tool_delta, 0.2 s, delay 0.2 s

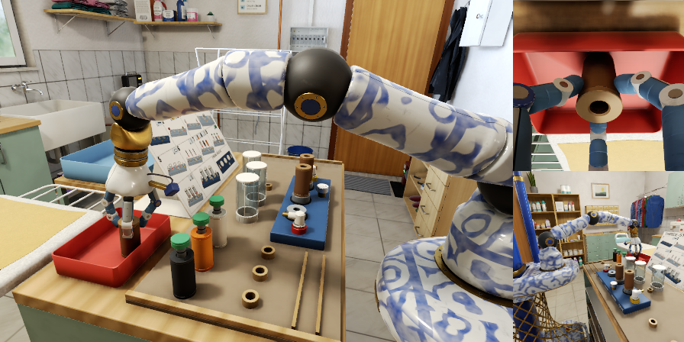R -258 347 541, -16 99 3, -70 -9 -71, 34, tips 0 -24 145, 22 13 145, -23 13 145. Base. Camera 422, 1 37 93, 100 -2 0

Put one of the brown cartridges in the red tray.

R501499504500500500488t500499500i500500500m500500500 B500500500
